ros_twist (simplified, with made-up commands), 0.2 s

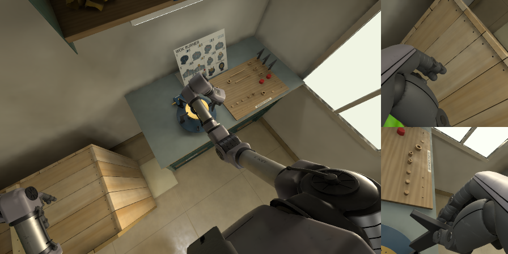R 500 -379 242, 0 0 -100, -45 -89 1, 2, tips 15 37 124, 21 55 125, 5 54 126, -12 42 56, -28 40 51. L 410 525 293, -54 21 -81, -84 -14 52, 96, tips 15 12 123, 26 -105 124, 5 -106 125, -16 -106 122, -40 -102 103. Base. Camera 208 -29 943, 31 -19 -93, -53 -85 0

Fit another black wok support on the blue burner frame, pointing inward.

right_twist: {linear: {x: 0.000, y: 0.000, z: 0.000}, angular: {x: 0.00, y: 0.00, z: 0.00}}
right_gripper: {position: 0.000}
right_thumb: {thumb_x: 0.000, thumb_y: 0.000, thumb_z: 0.000}
right_index: {index_x: 0.000, index_y: 0.000, index_z: 0.000}
right_middle: {middle_x: 0.000, middle_y: 0.000, middle_z: 0.000}
right_ring: {ring_x: 0.000, ring_y: 0.000, ring_z: 0.000}
right_little: {little_x: 0.000, little_y: 0.000, little_z: 0.000}
left_twist: {linear: {x: 0.000, y: 0.000, z: 0.000}, angular: {x: 0.00, y: 0.00, z: 0.00}}
left_gripper: {position: 0.096}
left_thumb: {thumb_x: 0.000, thumb_y: 0.000, thumb_z: 0.000}
left_index: {index_x: 0.000, index_y: 0.000, index_z: 0.000}
left_middle: {middle_x: 0.000, middle_y: 0.000, middle_z: 0.000}
left_ring: {ring_x: 0.000, ring_y: 0.000, ring_z: 0.000}
left_little: {little_x: 0.000, little_y: 0.000, little_z: 0.000}
cmd_vel: {linear: {x: -0.058, y: 0.239}, angular: {z: 0.00}}
